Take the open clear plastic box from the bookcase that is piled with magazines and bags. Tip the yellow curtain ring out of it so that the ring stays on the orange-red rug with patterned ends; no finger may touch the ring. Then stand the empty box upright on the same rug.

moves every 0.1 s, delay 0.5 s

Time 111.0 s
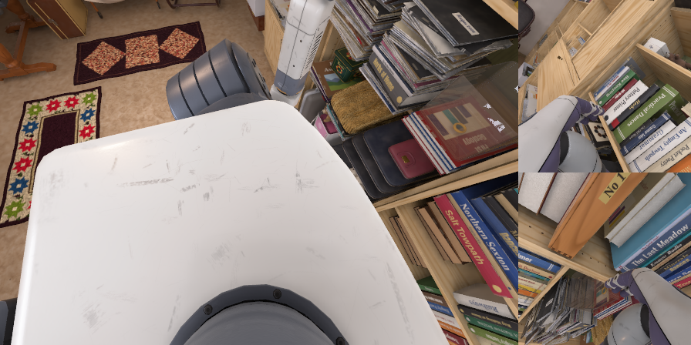C569 R619568250483509598594531513096t515488623i521606624m504606625r487607622l472604602e564614154 L566533377596509525524508403096t515512623i521394624m504394625r487393622l472396602e515614336 E574569

hold
E491497
E467488
E434476
E401464
E377455
E368452
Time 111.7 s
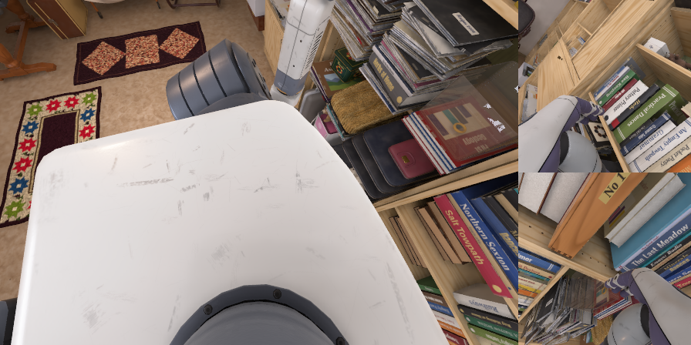C569 R619568251482509598594531514096t515488623i521606624m504606625r487607622l472604602e564614154 L565533378596509525525508403096t515512623i521394624m504394625r487393622l472396602e514614336 E573569

E375455
E396462
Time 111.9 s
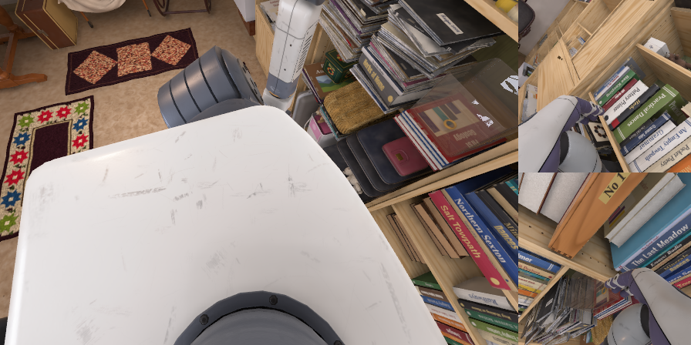C566 R617569263472509596592531524096t515488623i521606624m504606625r487607622l472604602e573614161 L549533383593509536535508407096t515512623i521394624m504394625r487393622l472396602e503614336 E567566

E430475
hold
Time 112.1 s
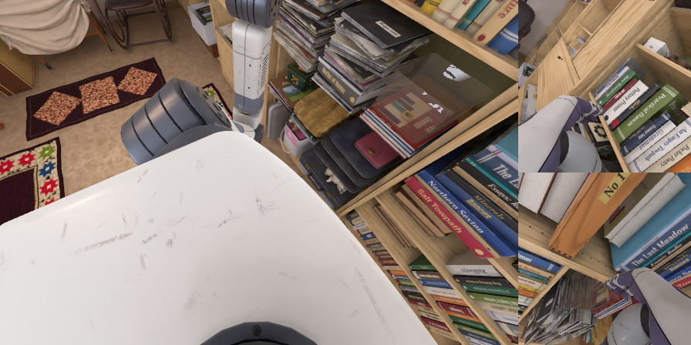C561 R606570289449509585583531546096t515488623i521606624m504606625r487607622l472604602e589616179 L510535389581509558557508418096t515512623i521394624m504394625r487393622l472396602e478616331 E553561

hold
hold
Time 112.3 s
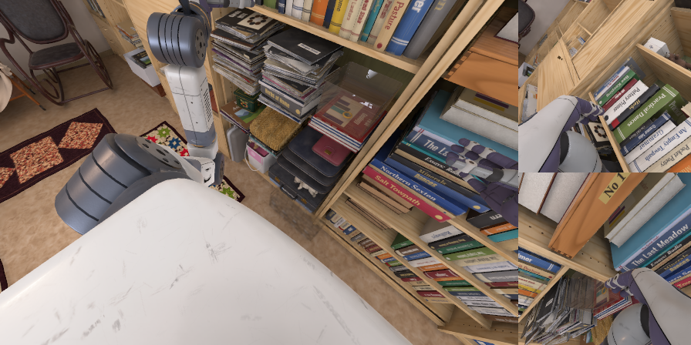C555 R585572315427509567566531568096t515488623i521606624m504606625r487607622l472604602e600618205 L465537383561509579578508438096t515512623i521394624m504394625r487393622l472396602e450618319 E536555

hold
hold
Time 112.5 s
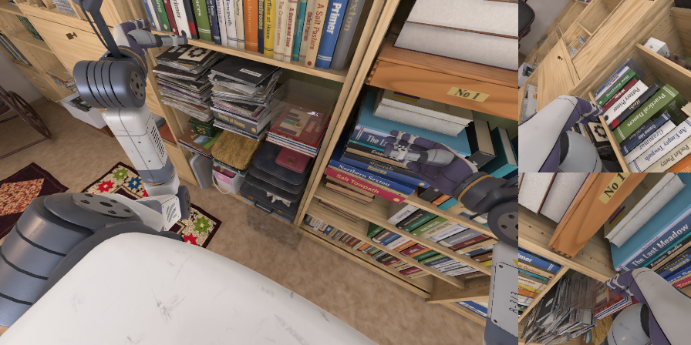C551 R568574329415509552552531579096t515488623i521606624m504606625r487607622l472604602e603619223 L437538373545509589588508454096t515512623i521394624m504394625r487393622l472396602e434619307 E525551

hold
Lt500499500i500501500m500501500r500501500l500501500
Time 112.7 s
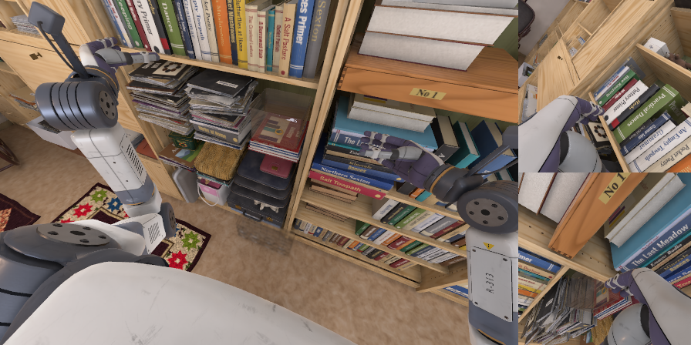C550 R563574332413509548548531582096t515488623i521606624m504606625r487607622l472604602e603620228 L429539369541509591591508459096t515512623i521394624m504394625r487393622l472396602e431619303 E522550

L501500500500501501500t500489501i500512501m500512500r500512500l500509505
L502501500500502502500t500488501i500514501r500512500l500508504
L503502499499504504500t500486501i500513500m500512500r500512500
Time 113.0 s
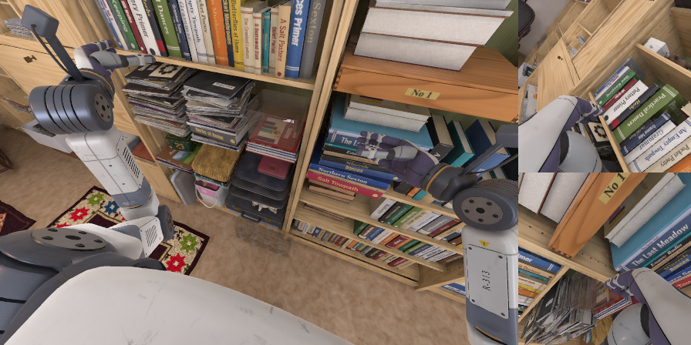C550 R562574332412509548548531582096t515488623i521606624m504606625r487607622l472604602e603620228 L429539369540509591591508459096t515512623i521394624m504394625r487393622l472396602e430619303 E522550

L505503499499506507500t500496501i500501500m500501500l501506502
L507503499499508509500t500483500i500508500m500505500r500506500l500504502
L509504499498510511500t500497500i500503500m500505500
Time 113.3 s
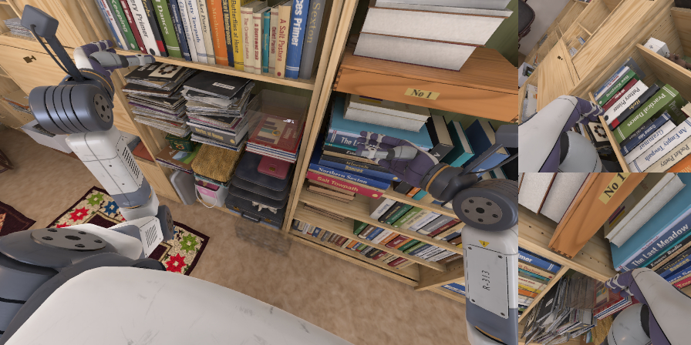C550 R562574332412509548548531582096t515488623i521606624m504606625r487607622l472604602e603620228 L429539369541510591591509458095t515508624i521399625m504398625r487397622l472398604e430619303 E522550

L510505498498512513500t500500499
L511505498498513514500
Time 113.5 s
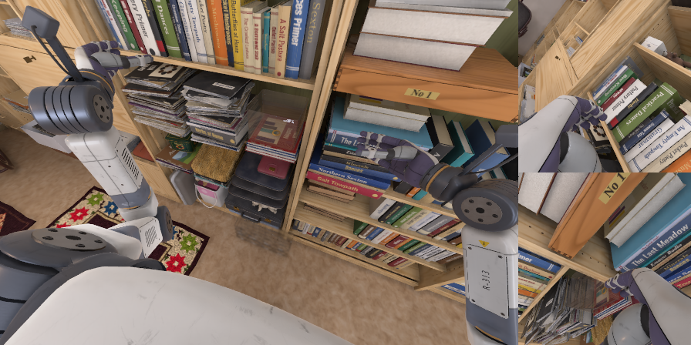C550 R562574332412509548548531582096t515488623i521606624m504606625r487607622l472604602e603620228 L430539369543511590589511456077t515499624i521409625m504406625r487406622l472406607e429620302 E522550

L512505498498513514500m500501500
L512505498498513514500
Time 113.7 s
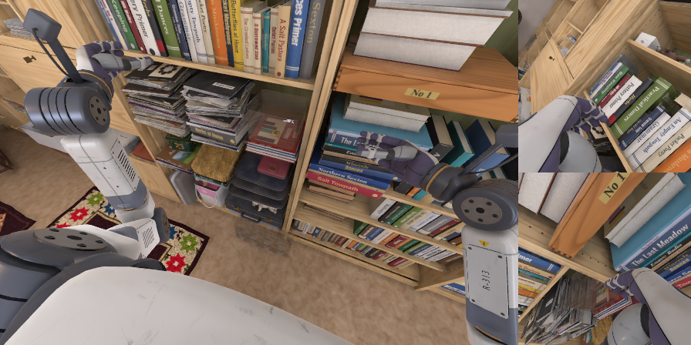C550 R562574332412509548548531582096t515488623i521606624m504606625r487607622l472604602e603620228 L432540368547515587586516451070t515494625i521410626m504407625r488410622l473410609e427620301 E522550

L512506499498513514500
L513506499498513514500
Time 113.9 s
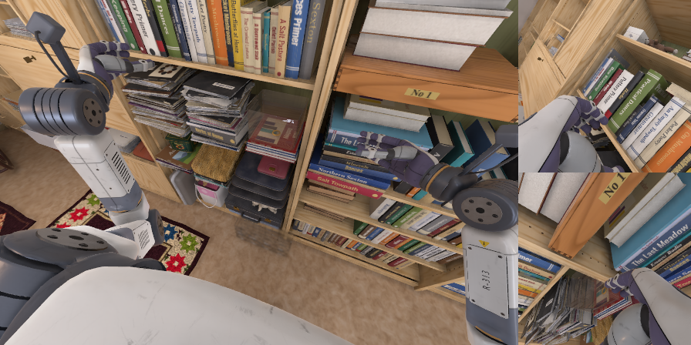C550 R562574332412509548548531582096t515488623i521606624m504606625r487607622l472604602e603620228 L434541368553521582579523444064t515492625i521413625m504412625r488412622l472410609e423620299 E522550

L514506499498513514500
L516507500499513514500
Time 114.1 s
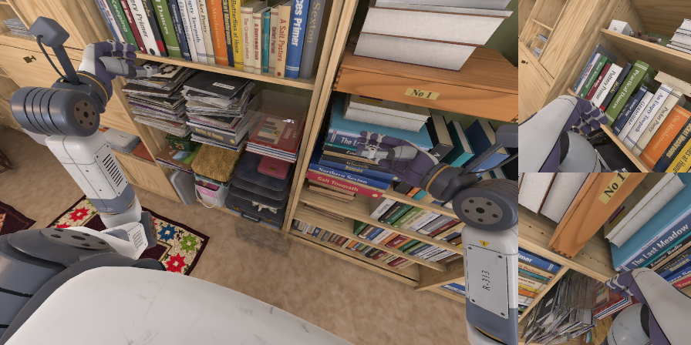C550 R562574332412509547548531582096t515488623i521606624m504606625r487607622l472604602e603620228 L437542367558528577570531436066t515494624i521413625m504412625r488412622l472410609e419619297 E522550

L520510501499513515500
L525513503500512515500
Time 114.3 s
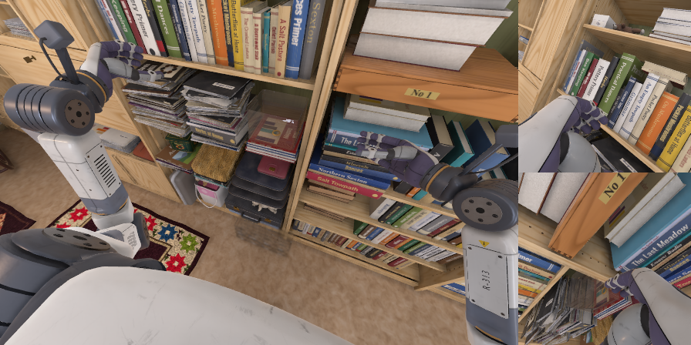C550 R562574332412509548548531582096t515488623i521606624m504606625r487607622l472604602e603620228 L440544367562535571561536429066t515494624i521413625m504412625r488412622l472410609e415617296 E522550

L530515505501511515500
L535518507501511515500
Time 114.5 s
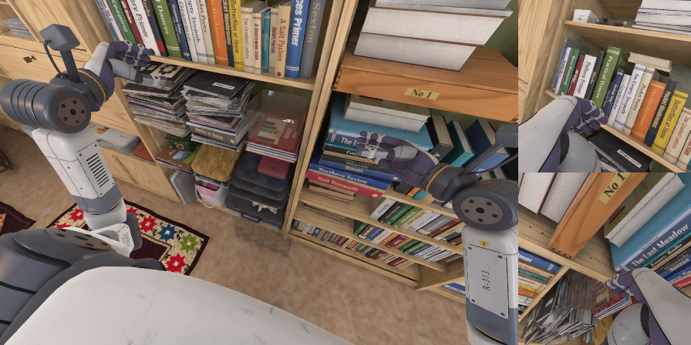C550 R562574332412509548548531582096t515488623i521606624m504606625r487607622l472604602e603620228 L443546366564542564549541423066t515494624i521413625m504412625r488412622l472410609e411616295 E522550

L538521508502511516500
L541523509503511516500
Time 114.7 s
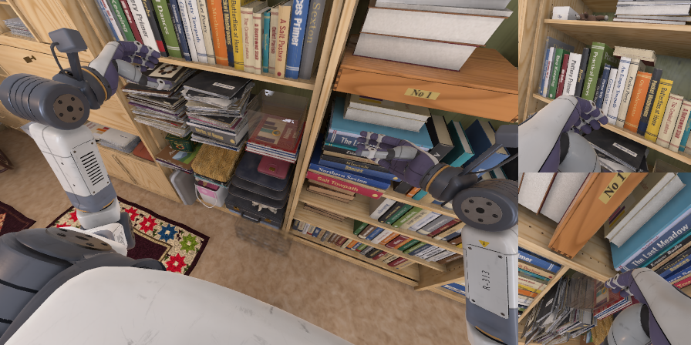C550 R562574332412509548548531582096t515488623i521606624m504606625r487607622l472604602e604620228 L447548366565550558537546419066t515494624i521413625m504412625r488412622l472410609e408614295 E522550

L542524509504511516500
L543524509504511515500
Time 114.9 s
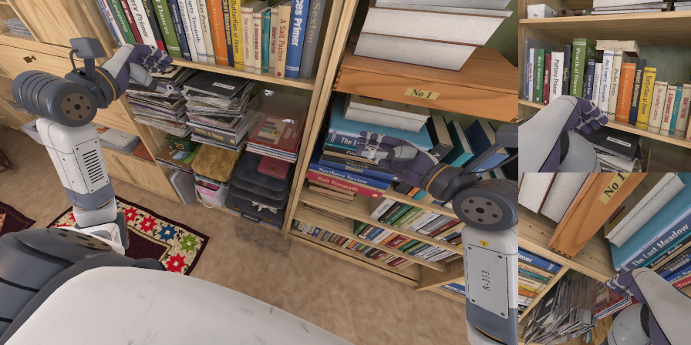C550 R562574332412509548548531582096t515488623i521606624m504606625r487607622l472604602e603620228 L453551367563557553525550417066t515494624i521413625m504412625r488412622l472410609e407613295 E522550

L543524509503511515500
L543523509503510516500
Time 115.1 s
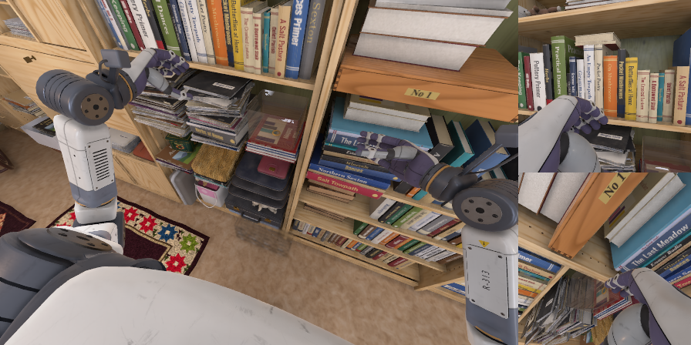C550 R562574332412509548548531582096t515488623i521606624m504606625r487607622l472604602e603620228 L461556368560563548512553416066t515494624i521413625m504412625r488412622l472410609e406612296 E522550

L542524509503510516500
L542523509503511515500
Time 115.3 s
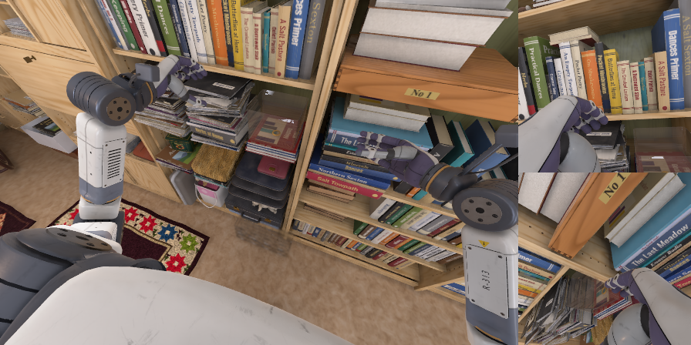C550 R562574332412509548548531582096t515488623i521606624m504606625r487607622l472604602e603620228 L470561370556569546499556417066t515494624i521413625m504412625r488412622l472410609e405610297 E522550

L540522508503510514500
L536520508503509513500
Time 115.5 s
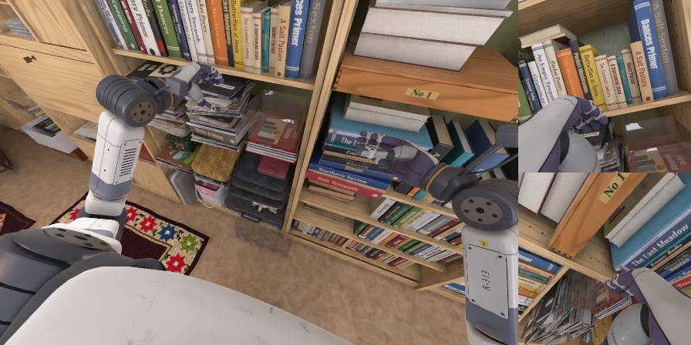C550 R562574332413509548548531582096t515488623i521606624m504606625r487607622l472604602e603620229 L479567372552574543486557419066t515494624i521413625m504412625r488412622l472410609e406609300 E522550

L530517506503508511500
L524513505502506509500
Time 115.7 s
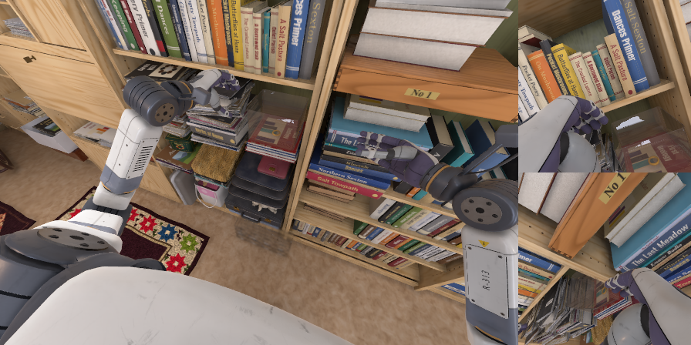C550 R562574332413509548548531582096t515488623i521606624m504606625r487607622l472604602e603620228 L488572374545579541473556422066t515494624i521413625m504412625r488412622l472410609e408607305 E522550

L516508503501504505500
L510505502501502503500
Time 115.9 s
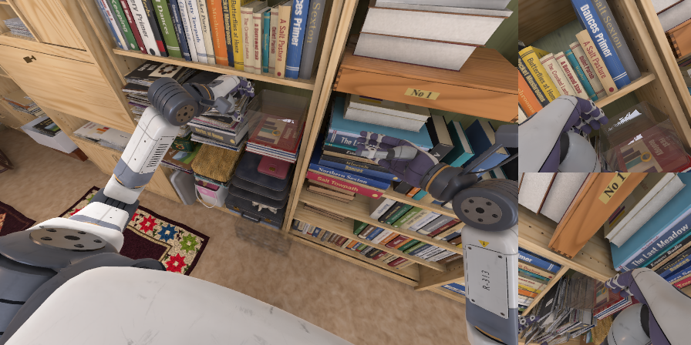C550 R562574332413509548548531582096t515488623i521606624m504606625r487607622l472604602e603620228 L496577375540583540461554426066t515494624i521413625m504412625r488412622l472410609e412606309 E522550

hold
hold
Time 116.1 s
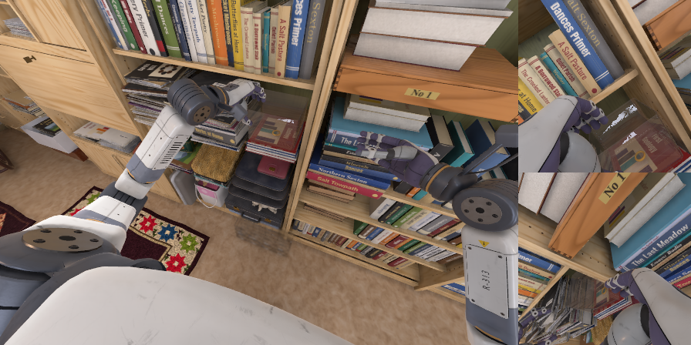C550 R562574332413509548548531582096t515488623i521606624m504606625r487607622l472604602e603620228 L503581377535585539452552430066t515494624i521413625m504412625r488412622l472410609e416605312 E522550

hold
L501501503t500494500i500505500m500505500r500505500l500505500
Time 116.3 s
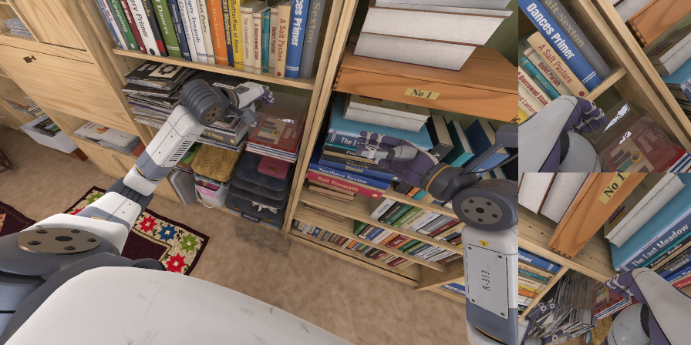C550 R562574332412509548548531582096t515488623i521606624m504606625r487607622l472604602e603620228 L506583377532586539447550431066t515494624i521413625m504412625r488412622l472410609e418605314 E522550

L503503507499500500500
L505506514499501501500t500495500i500505500m500505500r500505500l500505500
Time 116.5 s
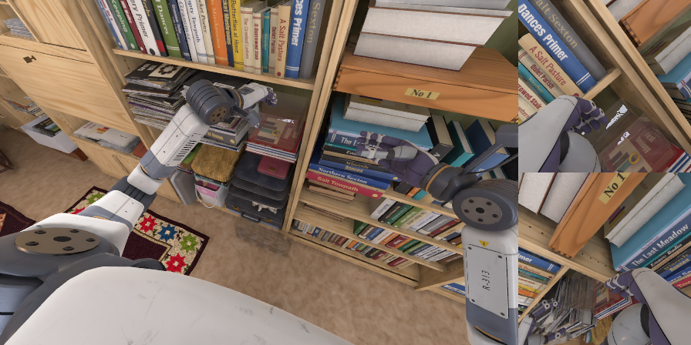C550 R562574332412509548548531582096t515488623i521606624m504606625r487607622l472604602e603620228 L507584378531587539446550432066t515494624i521413625m504412625r488412622l472410609e419605314 E522550

L507508520499501501500t500496500i500505500m500505500r500505500l500505500
L509511526498500501500t500496500i500505500m500505500r500505500l500505500
L511512528498500501500t500496500i500505500m500505500r500505500l500505500
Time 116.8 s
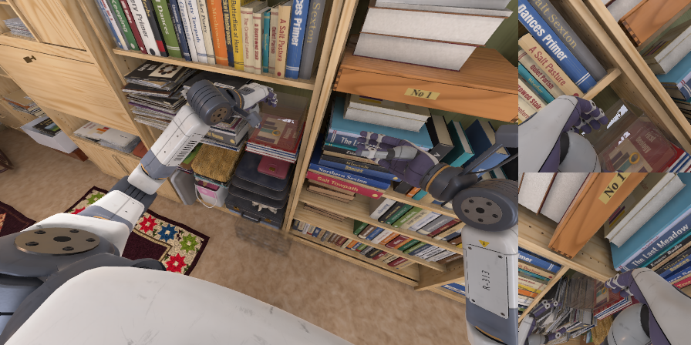C550 R562574332412509548548531582096t515488623i521606624m504606625r487607622l472604602e603620229 L507584378531586539446550432066t515494624i521413625m504413625r488412622l472410609e420605314 E522550

L510513527498500502500t500496500i500505500m500505500r500505500l500505500
L509514524498501502500t500496500i500505500m500505500r500505500l500505500
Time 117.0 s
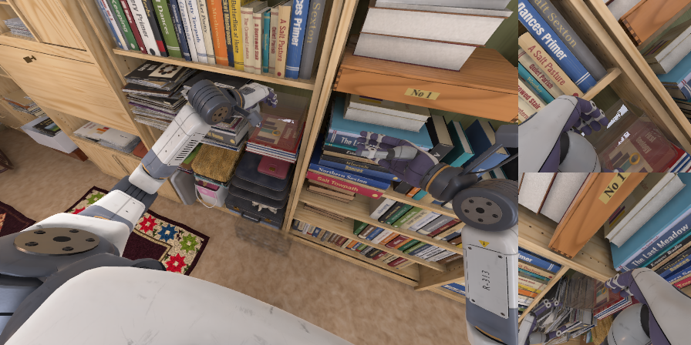C550 R562574332412509548548531582096t515488623i521606624m504606625r487607622l472604602e603620229 L508585379531587539446550432057t515489624i521417625m504417625r488416622l472415609e421604315 E522550

L506516518497500502500t500496500i500505500m500505500r500505500l500505500
L504519512496500503500t500496500i500505500m500505500r500505500l500505500
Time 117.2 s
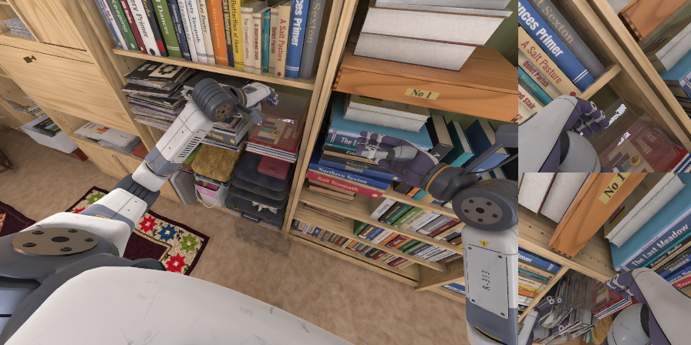C550 R562574332412509548548531582096t515488623i521606624m504606625r487607622l472604602e603620229 L510586384530587538445548432052t515487624i521420625m504420625r488419622l472418609e424604317 E522550

L502521506495500504500t500496500i500505500m500505500r500505500l500505500
L501522503495500504500t500496500i500505500m500505500r500505500l500505500
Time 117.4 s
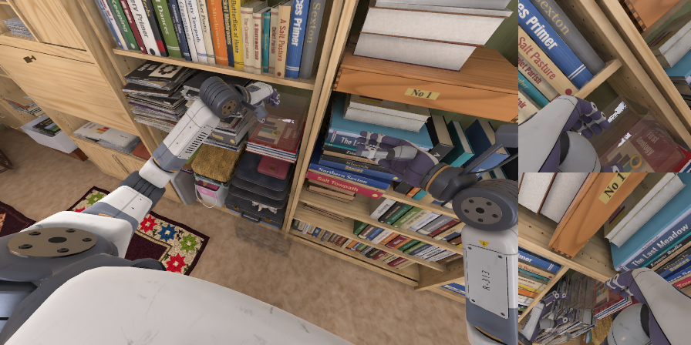C550 R562574332413509548548531582096t515488623i521606624m504606625r487607622l472604602e603620228 L513590391529589536444546431045t515484624i521424625m504424625r488423622l472422609e427603319 E522550

L501523501495500505500t500496500i500505500m500505500r500505500l500505500
L501523501495500505500t500496500i500505500m500505500r500505500l500505500
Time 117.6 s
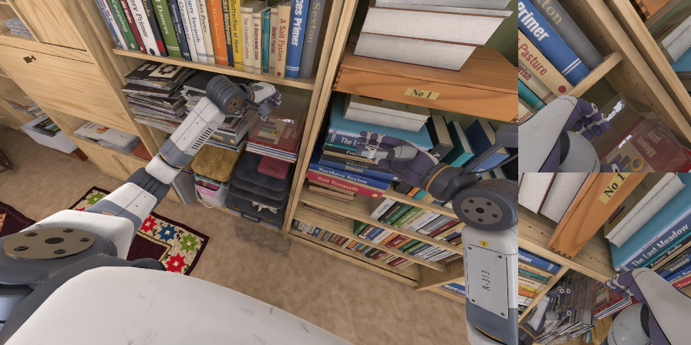C550 R562574332412509548548531582096t515488623i521606624m504606625r487607622l472604602e603620228 L514592395528590534443544430041t515482624i521427625m504426625r488425622l472425609e429602320 E522550

L501520501495500504500t500496500i500505500m500505500r500505500l500505500
L501518501495500503500t500495500i500505500m500505500r500505500l500505500
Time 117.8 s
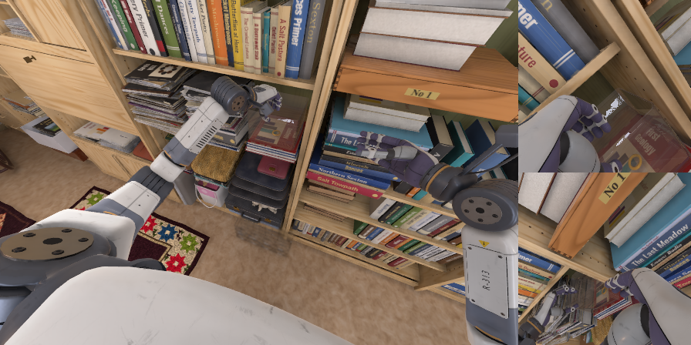C550 R562574332412509548548531582096t515488623i521606624m504606625r487607622l472604602e603620228 L514597397526591531442540429035t515480624i521430625m504429625r488429622l472428609e430602321 E522550

L501512501497500502500t500495500i500505500m500506500r500505500l500505500
L500507501498500502500t500495500i500505500m500506500r500505500l500505500
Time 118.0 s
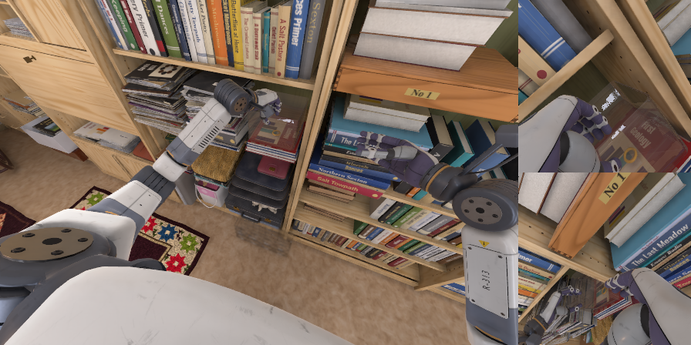C550 R562574332412509548548531582096t515488623i521606624m504606625r487607622l472604602e603620228 L514602397523593527441536428030t515478624i521433625m504433626r488432622l472431609e431603321 E522550

L500503500t500495500i500506500m500506500r500505500l501505500
Lt499495500i500506500m500506500r500505500l501505500
